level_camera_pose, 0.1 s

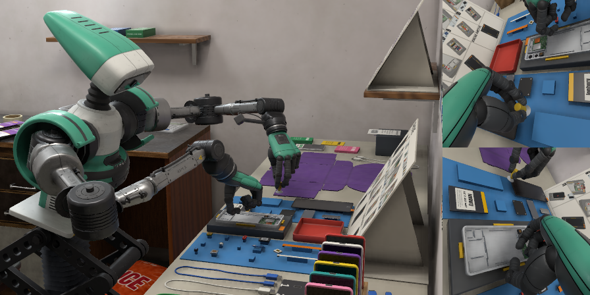R 46 569 1508, 4 100 4, 82 -5 57, 6, tips 17 32 106, 18 62 108, 7 44 74, -10 40 66, -22 39 60. L 151 541 1675, 0 100 0, -30 0 95, 4, tips 15 -36 125, 25 -55 126, 6 -56 125, -10 -43 56, -22 -41 51. Base. Camera 614, 0 25 97, 100 2 0
R511642627504600504582495557006t500500500i500500500m500500500r500500500l500500500 L538635669500600500470500595004t500500500i500500500m500500500r500500500l500500500 B500500500

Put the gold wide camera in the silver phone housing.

R507643625503600503591496542007r500501499l501501499 L538635669500600500470500595000t502488496i497508497m500505497l501501501
